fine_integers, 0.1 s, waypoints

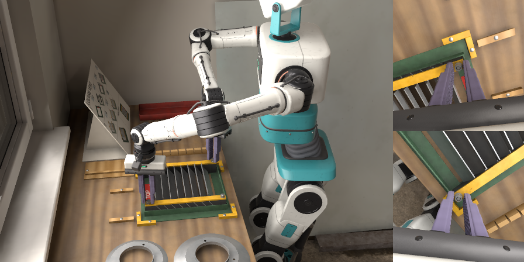R 300 12 69, 0 -1 -100, 82 -57 0, 19. L 512 271 69, 0 0 -100, 100 0 0, 19. Base. Camera 267 1573 1135, 5 -85 -52, -100 -6 -1
29950,1190,6851,27764,14589,-54,1904,51153,27055,6896,22203,22210,-43,1904,0,0,0

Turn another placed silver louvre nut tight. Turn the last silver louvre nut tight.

29931,1176,6827,27797,14555,59,4,51113,27075,6908,22298,22174,-47,4,-4,4,2
